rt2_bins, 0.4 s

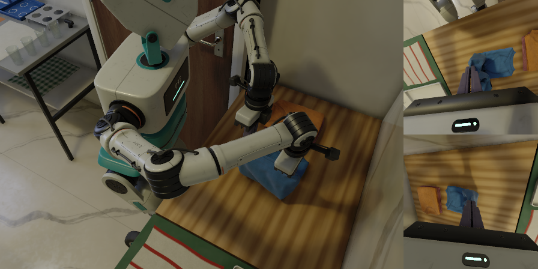R 552 -144 230, 10 27 -96, -30 -91 -29, 2. L 408 -92 229, -2 -6 -100, 33 94 -7, 4. Base. Camera 477 -723 1013, -21 61 -77, 95 32 -1

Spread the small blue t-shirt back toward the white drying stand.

0 134 157 128 129 128 141 251 132 150 128 127 129 142 246 128 128 113
